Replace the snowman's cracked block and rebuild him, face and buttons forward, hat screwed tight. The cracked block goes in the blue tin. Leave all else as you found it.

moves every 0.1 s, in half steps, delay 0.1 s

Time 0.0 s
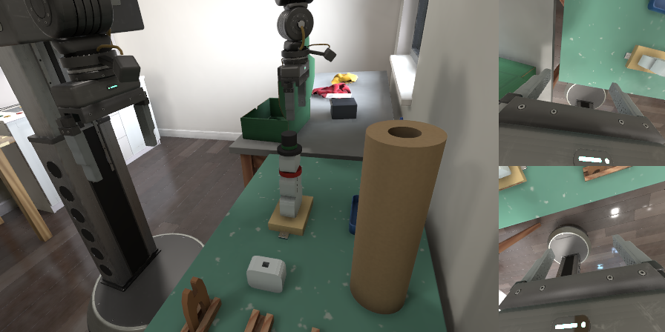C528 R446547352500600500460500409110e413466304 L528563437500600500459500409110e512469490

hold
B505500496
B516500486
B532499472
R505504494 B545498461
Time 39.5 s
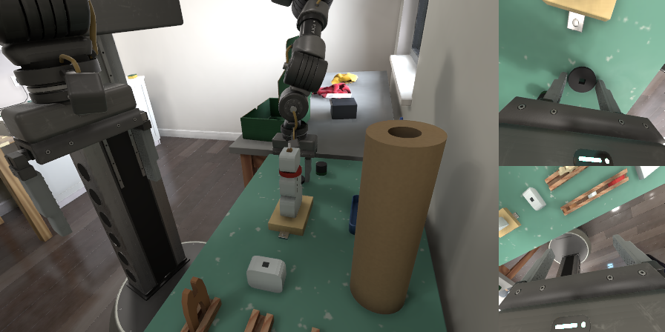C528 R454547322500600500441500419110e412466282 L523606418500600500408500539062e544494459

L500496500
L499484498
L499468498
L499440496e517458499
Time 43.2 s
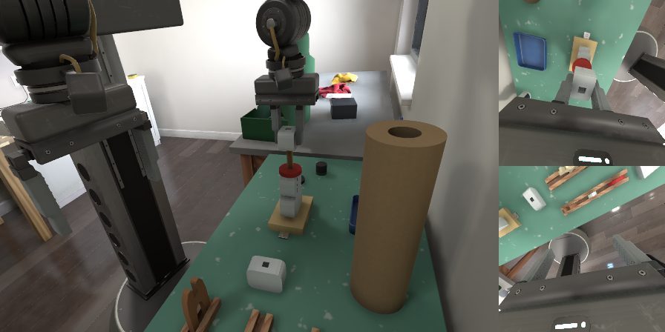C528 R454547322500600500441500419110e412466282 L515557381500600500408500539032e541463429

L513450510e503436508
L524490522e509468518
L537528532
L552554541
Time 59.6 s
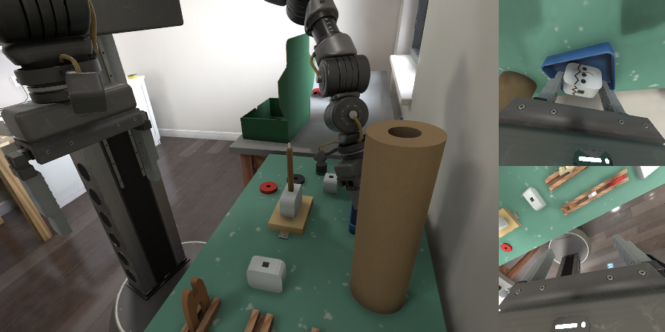C528 R454547322500600500441500419110e412466282 L558601369525591467579500561065e536494437

L497496500
L498486501
L500470500
L503440500
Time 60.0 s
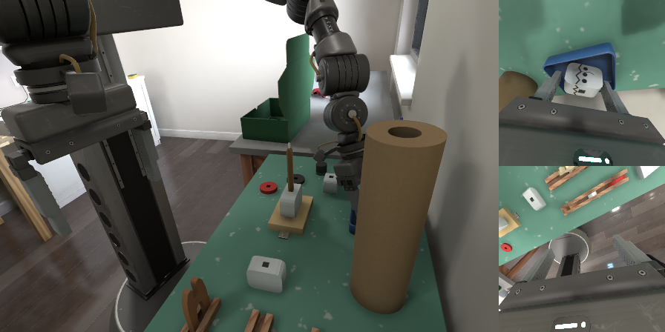C528 R454547322500600500441500419110e412466282 L558600369525591468579500561074e537493437

L500416500
L496398498500502500500
L488392494500506500500
L470398481501516502500
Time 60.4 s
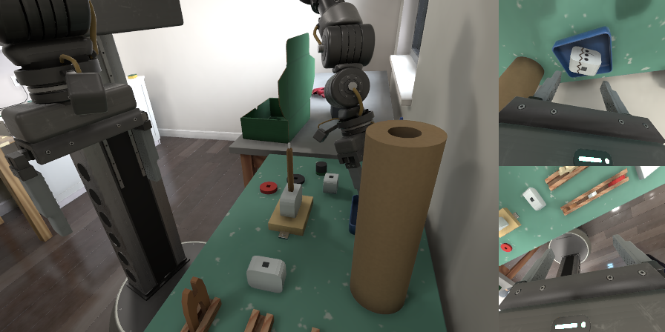C528 R454547322500600500441500419110e412466282 L558587369525591467579500561074e543482441

L447414468501526502508
L422446455501536502500e495456471
L405476447500542500500e484476457
L396496441500548500500
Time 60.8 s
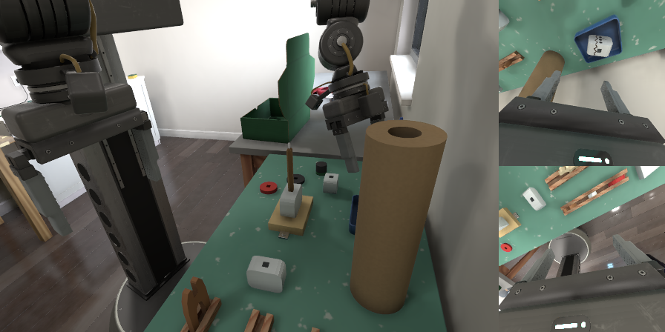C528 R454547322500600500441500419110e412466282 L550568365520591464587500550077e545469440

L395506443500548500500
L395510443501548502500
L396512444500548500500
L397512443500548500500
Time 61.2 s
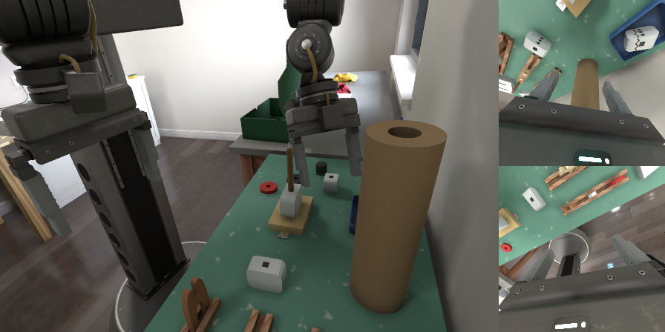C528 R454547322500600500441500419110e412466282 L527568352506591460599500514082e540469428

L396518444500548500500
L405536450500544500500
L418558460500538500500
L441578470498526501500
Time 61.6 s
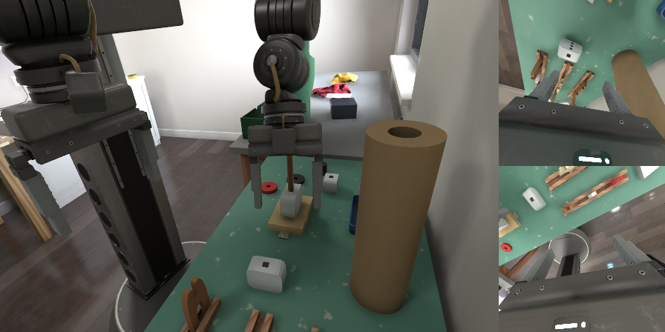C528 R454547322500600500441500419110e412466282 L508571342494591460599500485082e530473416

L465584481498516501500e452576481
L485570494e466564496
L494544499500502500500
L500520500
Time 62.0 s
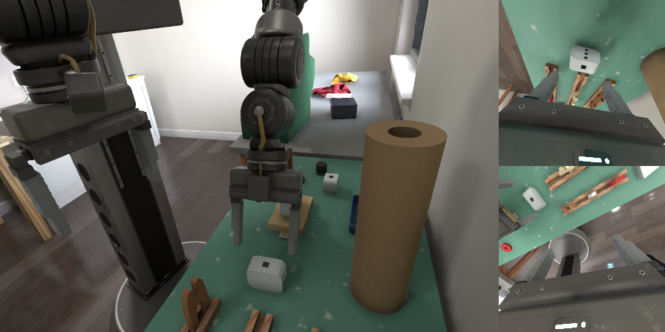C528 R454547322500600500441500419110e412466282 L497588336486591462595500468082e520486411

hold
hold
hold
L502510499
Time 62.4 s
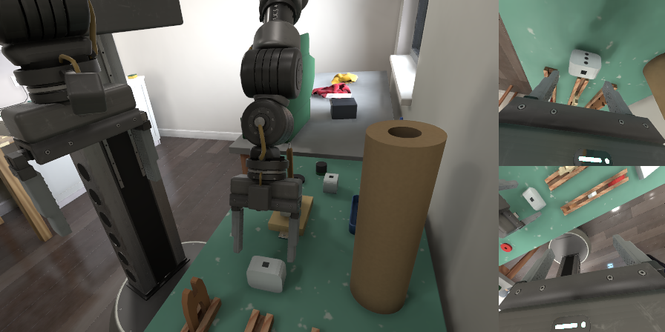C528 R454547322500600500441500419110e412466282 L497590336487591462595500467082e518488411

L502522499e490526503
L499540498e478544504
L500550497e470546503
L499546498e470540501
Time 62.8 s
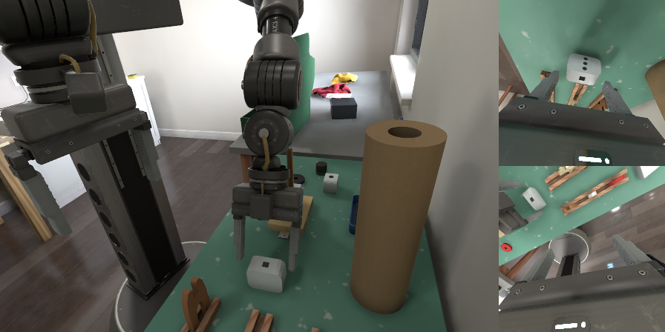C528 R454547322500600500441500419110e412466282 L497596335487591462595500468082e516493411

L500530500499500498460e480528500
L501514502499500498460e491514502
L500504500500500500460e496506501
L500500500500500500460
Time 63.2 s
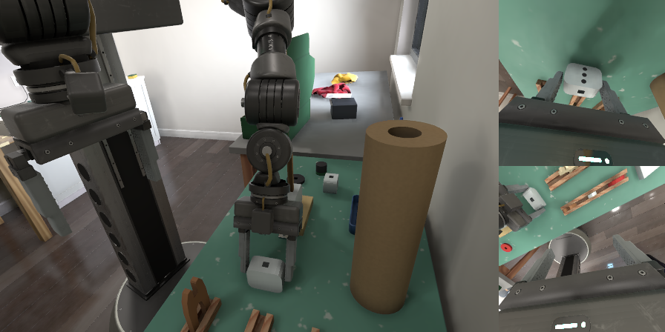C528 R454547322500600500441500419110e412466282 L497602335487591461595500467063e511499411

L500498500500500500490
L500498500500500500490
L500496500500500500490
L500486500
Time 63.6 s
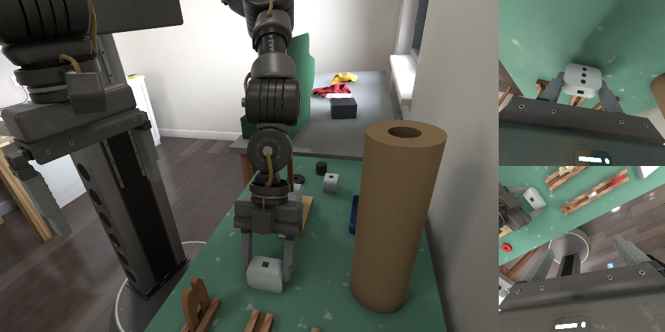C528 R454547322500600500441500419110e412466282 L497602335487591462595500467061e511500411

L501470502
L502442503500496500500
L503418508500492500500
L508400517500482500500
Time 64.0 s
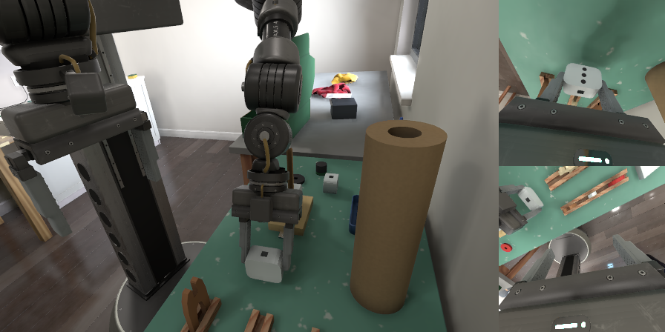C528 R454547322500600500441500419110e412466282 L497593336488591461595500469061e516495412

L512396529501472502500
L519398544501456502500
L524406557500444500500
L530414571500430500500e545458538
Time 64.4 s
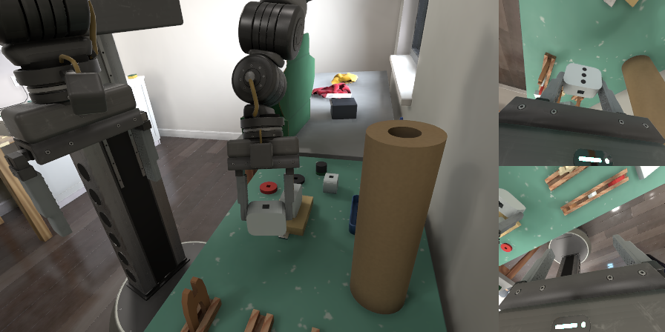C528 R454547322500600500441500419110e412466282 L500573342497591460600500493061e528483418

L534422580500422500500e532456525
L535424584500418500500
L534426583500420500500e507438492
L532424584501420502500e495396474
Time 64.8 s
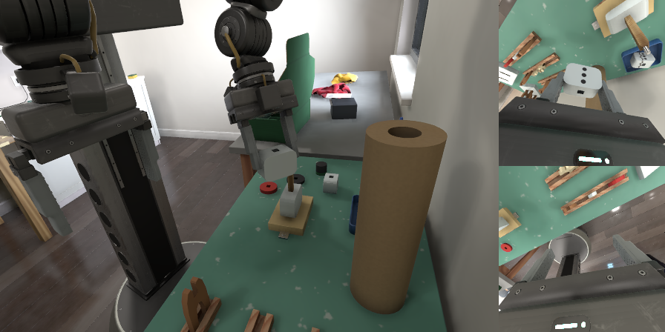C528 R454547322500600500441500419110e412466282 L507556359518591463589501545061e536474425

L532428584503420500500e481364456
L530444578504426499500e471370459
L524468567504438499500e471408469
L518502549502454499500e476454476
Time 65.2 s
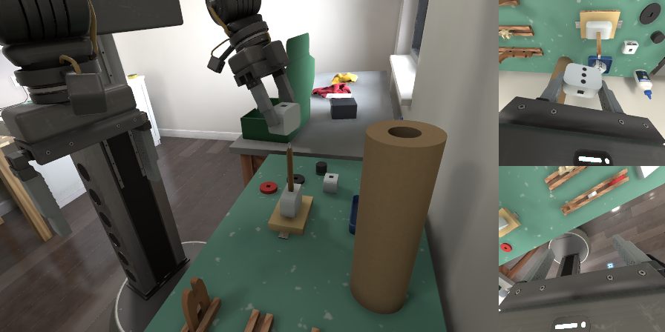C528 R453548322500600500441500419110e412466282 L512544373532591475560501580061e534452419

L511536534502470499500e480490478
L506548518500484500500e479504476
L504536505e490510487
L500518500e496508495
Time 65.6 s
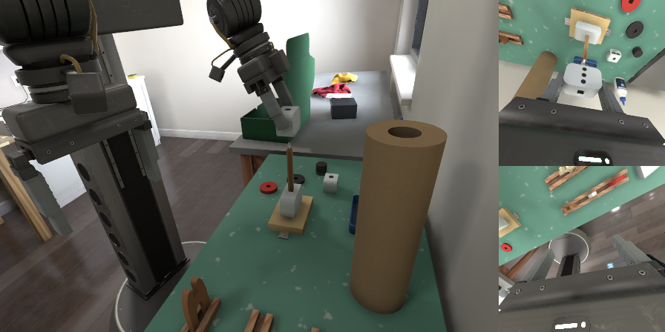C528 R454547322500600500441500419110e412466282 L515550380538591484539500592061e529446414

hold
L500502503
hold
L500502500
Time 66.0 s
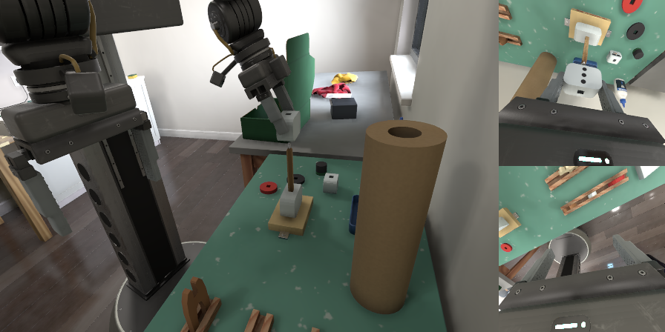C528 R454547322500600500441500419110e412466282 L515551381538591484539500592061e529447414

L500512500
L497524500503500500500
L498534501
L500540500
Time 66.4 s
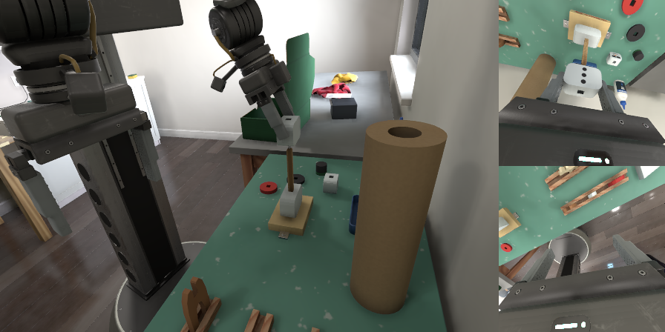C528 R454547322500600500441500419110e412466282 L515554380537592485538499592061e529450413

L500550500
L500558500
L500574500e501570504
L500584503e503586513
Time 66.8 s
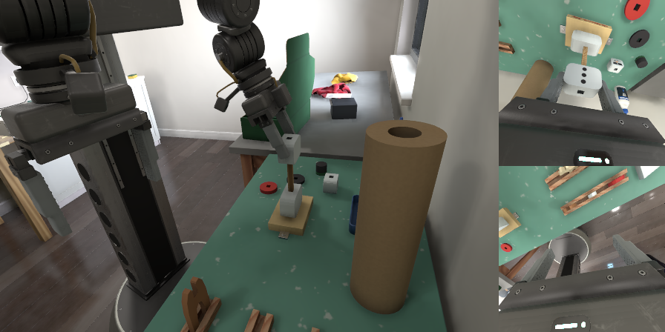C528 R454547322500600500441500419110e412466282 L515565380537592485539499592061e528459413

L500582503e502590519
L501570502e505582526
L501548502e500558520
L500530503
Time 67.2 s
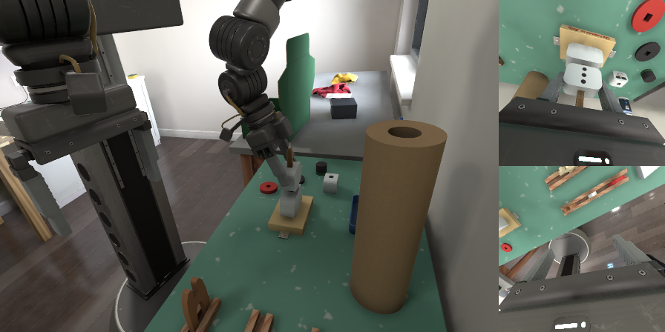C528 R454547322500600500441500419110e412466282 L515581380537592485539499592061e529476416

L498514501
hold
L501502502500500500500
hold
hold
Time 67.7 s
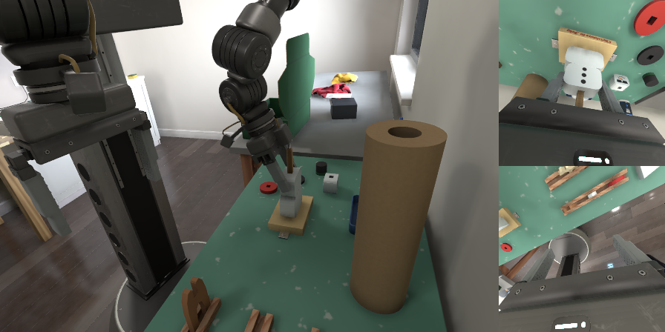C528 R453547322500600500441500419110e412466282 L515584380538591485539500592061e529480417

L501502502500500500517
hold
hold
hold
L500500500
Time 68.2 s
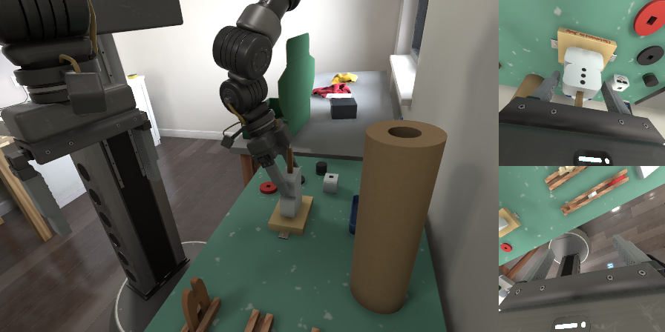C528 R454547322500600500441500419110e412466282 L515584381538591485539500592078e529480417

hold
L497496500
L499486498
L500472500
L500444500
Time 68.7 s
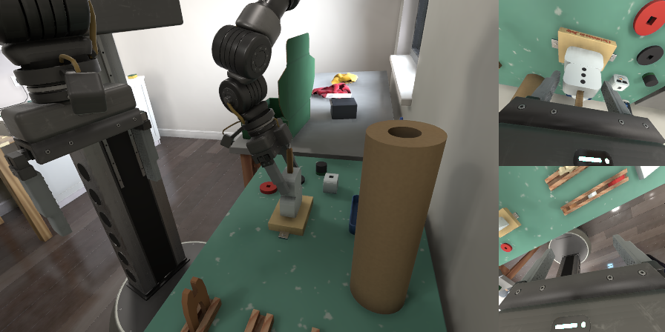C528 R454547322500600500441500419110e412466282 L515583381538591485539500592078e529480417

L500418500
L498400501501496502500e511418491
L498394507501490502500e501394482
L495402519502474506500e492388481
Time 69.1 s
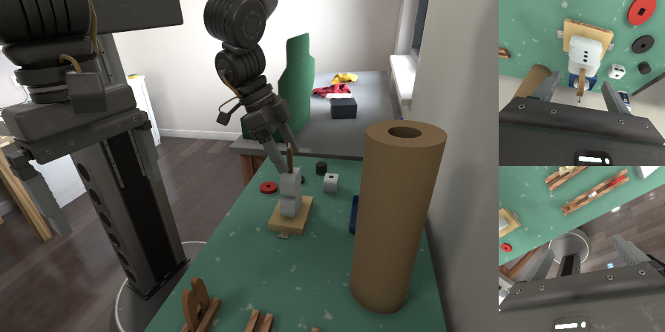C528 R454547322500600500441500419110e412466282 L515568381537592485538500592078e531468417

L491420535504454512489e491402489
L484452551504432518500e492422496
L479482562502416522500e507454512
L476506567498408524500e529492533
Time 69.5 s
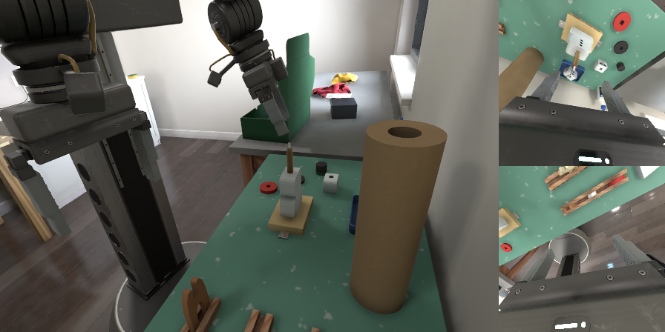C528 R453547322500600500441500419110e412466282 L513552387533594496509501600078e530448414

L475516565494406525500
L474524564491406525500
L474530561487408523500
L476548557484412518500
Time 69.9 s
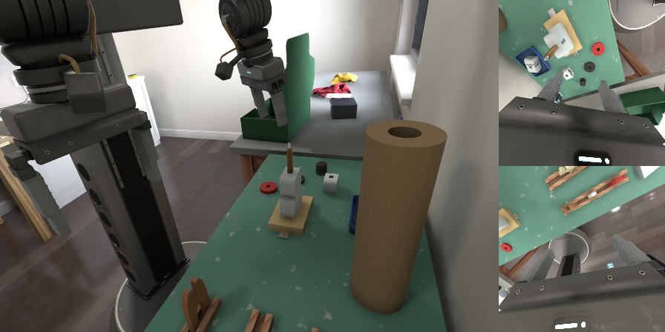C528 R454547322500600500441500419110e412466282 L509553398517598508454501589067e537450423

L478568547483422514500
L486590534489444509500
L492604522494466505500
L497610510497484502500
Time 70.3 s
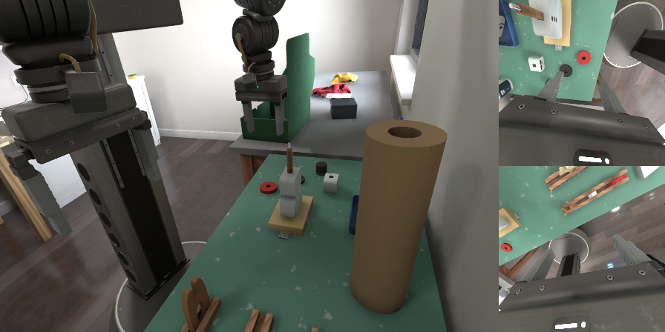C528 R454547322500600500441500419110e412466282 L504567410501600502411500545067e545466438

L498610504
L498604501
L498594501
L500568500e484546502
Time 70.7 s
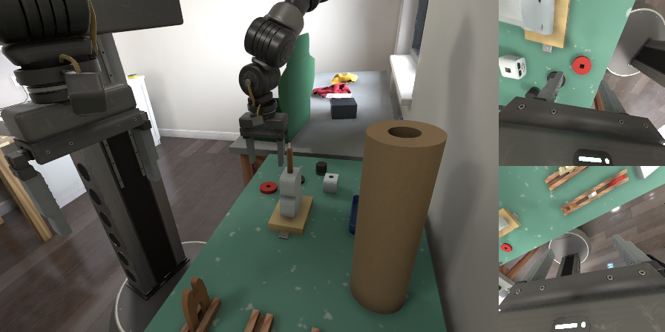C528 R454547322500600500441500419110e412466282 L504587411500600501407499538067e543485442

L500542500e489526499
L502518499
L500506500
hold
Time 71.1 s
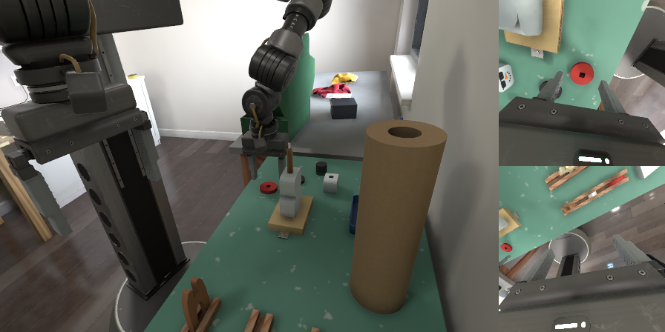C528 R454547322500600500441500419110e412466282 L504600411500600501408499538067e540492443

hold
L500510500499500498500
L499522498e494526512
L497530500e491534517
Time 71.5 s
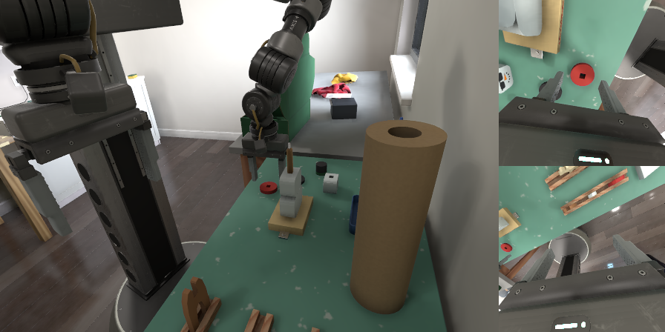C528 R454547322500600500441500419110e412466282 L504601411500600501408500538067e540492443

L498528501e492530516
L501518502
L500506500
hold
